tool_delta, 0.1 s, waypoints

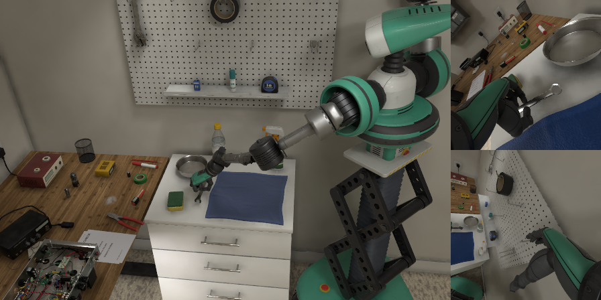R 357 419 1623, 0 100 0, -59 0 81, 96, tips 15 -12 123, 21 106 124, 4 106 125, -13 107 122, -28 104 102. L -169 1232 1502, -1 100 1, 99 1 -16, 1, tips 18 -34 107, 19 -56 107, 6 -44 65, -9 -41 58, -21 -40 53. Camera 1263, -3 56 83, 100 5 0

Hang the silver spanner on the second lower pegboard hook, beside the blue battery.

R500500500 L500499497499500501499t500496498i500503499m500499499r500500500l500500500
